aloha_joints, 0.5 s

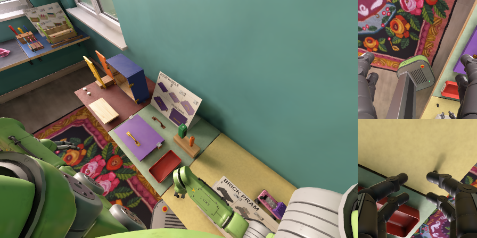R joints -51 -34 34 85 149 101 30, 238 2 86, 1 3 -100, -98 18 -1, 27, tips 18 -22 146, 18 22 147, -18 22 146, -18 -22 146. L joints 62 -23 86 47 56 -143 148, 269 551 328, 0 0 -100, 90 -44 0, 126, tips 18 74 147, 18 -74 147, -18 -74 147, -18 74 147. Torso joints 835. Base. Camera 103 7 955, 56 4 -82, 8 -100 0
[1.081, -0.394, 1.498, 0.822, 0.982, -2.496, 2.586, 1.00, 0.018, 0.074, 0.147, 0.018, -0.074, 0.147, -0.018, -0.074, 0.147, -0.018, 0.074, 0.147, -0.894, -0.585, 0.598, 1.475, 2.605, 1.757, 0.527, 0.22, 0.018, -0.022, 0.146, 0.018, 0.022, 0.147, -0.018, 0.022, 0.146, -0.018, -0.022, 0.146, 0.835, 0.000, 0.000, 0.000]

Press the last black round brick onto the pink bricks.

[1.081, -0.394, 1.498, 0.822, 0.982, -2.496, 2.586, 1.00, 0.018, 0.074, 0.147, 0.018, -0.074, 0.147, -0.018, -0.074, 0.147, -0.018, 0.074, 0.147, -1.089, -0.488, 0.541, 1.386, 2.614, 1.732, 0.741, 0.22, 0.018, -0.021, 0.146, 0.018, 0.022, 0.147, -0.018, 0.022, 0.146, -0.018, -0.022, 0.147, 0.835, 0.000, 0.000, 0.000]
